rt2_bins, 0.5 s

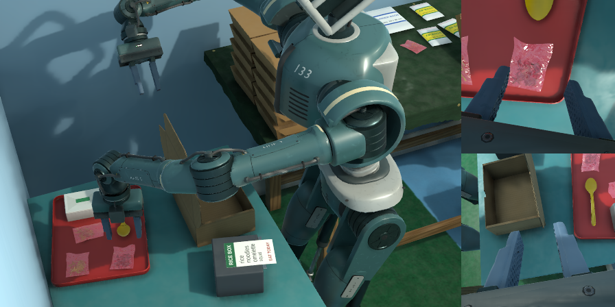R 423 -269 274, -8 71 -70, 99 13 1, 34. L 551 35 82, -1 0 -100, -98 20 1, 60. Base. Camera 544 1316 1349, -15 -75 -64, -97 23 -4

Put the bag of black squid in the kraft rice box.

0 128 128 128 128 128 128 176 138 136 80 128 128 128 117 128 128 128
